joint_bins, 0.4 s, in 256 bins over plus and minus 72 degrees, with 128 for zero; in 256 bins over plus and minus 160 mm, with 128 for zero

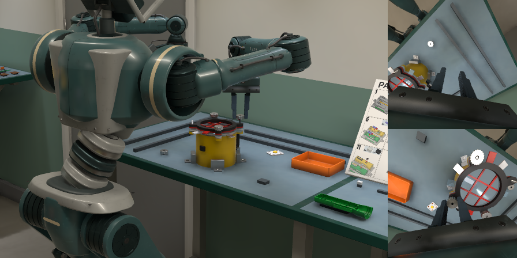R joints 102 29 -100 95 -81 84 -153, 472 -103 152, 1 0 -100, -62 79 0, 24. L joints 102 37 -94 96 100 -93 4, 475 156 194, 0 1 -100, 82 58 0, 31. Torso joints 357. Base. Camera -1089 -1207 659, 74 61 -28, 64 -77 1

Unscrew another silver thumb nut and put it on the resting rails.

131 139 129 133 129 130 131 34 126 122 130 126 127 128 90 73 127 128 128 128
